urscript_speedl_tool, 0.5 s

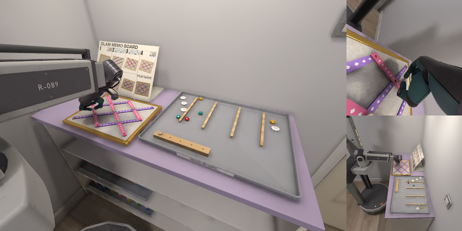R -378 406 617, -20 90 38, -88 0 -47, 0, tips 18 35 105, 19 59 104, 7 34 78, -8 30 71, -17 31 64. Base. Camera 458, -1 58 81, 100 1 0

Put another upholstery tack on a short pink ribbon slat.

speedl(in_tool([0.010, 0.000, 0.019, 0.00, 0.00, 0.00]), a=5)
rq_move(255)
set_thumb([0.000, 0.000, 0.000])
set_index([0.000, 0.000, 0.000])
set_middle([0.000, 0.000, 0.000])
set_ring([0.000, 0.000, 0.000])
set_little([0.000, 0.000, 0.000])
set_base([0.000, 0.000, 0.000])
